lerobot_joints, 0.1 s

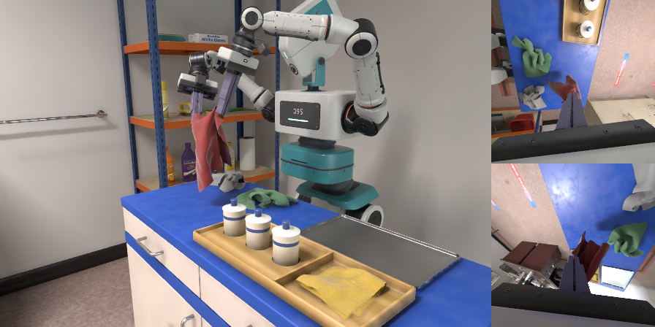R joints 144 35 -128 96 -41 44 -34, 544 -69 264, 41 53 -74, -90 33 -26, 2. L joints 145 16 -126 70 -35 77 143, 532 68 308, 24 -24 -94, 95 26 18, 2. Torso joints 217. Base. Camera 1114 934 404, -59 -77 -24, -79 61 -1
{"right_j1.pos": 144.2, "right_j2.pos": 35.0, "right_j3.pos": -128.2, "right_j4.pos": 96.2, "right_j5.pos": -41.3, "right_j6.pos": 44.4, "right_j7.pos": -33.8, "right_grip.pos": 1, "left_j1.pos": 145.0, "left_j2.pos": 15.7, "left_j3.pos": -126.5, "left_j4.pos": 69.6, "left_j5.pos": -34.7, "left_j6.pos": 76.9, "left_j7.pos": 143.2, "left_grip.pos": 1, "t1.pos": 217.5, "forward.pos": 0.0, "left.pos": 0.0, "turn_left.pos": 0.0}

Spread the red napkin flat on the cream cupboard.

{"right_j1.pos": 143.4, "right_j2.pos": 31.4, "right_j3.pos": -124.8, "right_j4.pos": 90.6, "right_j5.pos": -42.3, "right_j6.pos": 54.9, "right_j7.pos": -34.8, "right_grip.pos": 0, "left_j1.pos": 143.8, "left_j2.pos": 16.9, "left_j3.pos": -125.0, "left_j4.pos": 69.5, "left_j5.pos": -36.3, "left_j6.pos": 78.4, "left_j7.pos": 139.3, "left_grip.pos": 4, "t1.pos": 218.3, "forward.pos": 0.1, "left.pos": 0.0, "turn_left.pos": 0.0}
